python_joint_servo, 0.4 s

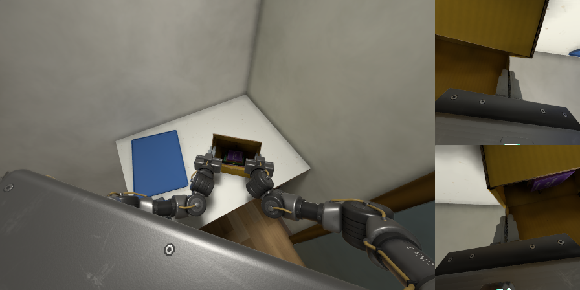R joints 42 11 -106 78 45 -59 60, 570 -26 115, 86 9 -50, -11 99 -1, 3. L joints 12 16 -66 80 61 -24 27, 546 182 113, 95 12 -27, -13 99 0, 3. Torso joints 922. Base. Head 18 56. Camera 116 22 826, 53 17 -83, 30 -95 0
right.servo_j([0.731, 0.188, -1.854, 1.358, 0.788, -1.033, 1.054])
right.gripper.move(0.003)
left.servo_j([0.206, 0.279, -1.159, 1.393, 1.069, -0.420, 0.465])
left.gripper.move(0.003)
torso.move(0.922)
base.move(0.000, 0.000, 0.000)
head.move(0.309, 0.977)

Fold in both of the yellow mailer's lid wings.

right.servo_j([0.709, 0.185, -1.853, 1.325, 0.741, -1.000, 1.111])
right.gripper.move(0.018)
left.servo_j([0.188, 0.217, -1.173, 1.201, 1.111, -0.241, 0.560])
left.gripper.move(0.004)
head.move(0.306, 0.977)
